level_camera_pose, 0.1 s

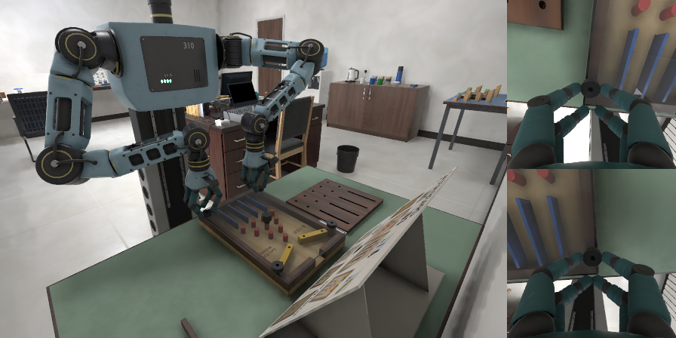R -156 411 632, 0 100 0, -78 0 -63, 23, tips 19 -18 130, 19 21 132, -19 9 127, -19 -7 127. L 0 413 776, 0 100 0, -65 0 -76, 24, tips 18 19 131, 19 -21 131, -19 -11 129, -19 13 129. Base. Camera 1256, -1 41 91, 100 2 0
R461603408500600500422500437023t500500500i500500500m500500500r500500500 L500603444500600500435500424024t500500500i500500500m500500500r500500500 B500500500

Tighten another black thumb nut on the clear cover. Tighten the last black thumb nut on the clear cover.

R459603406500600500462500407035t500491500i500508499m500512502r500486502 L499603442500600500481500402037t500509500i500491500m500486501r500512501
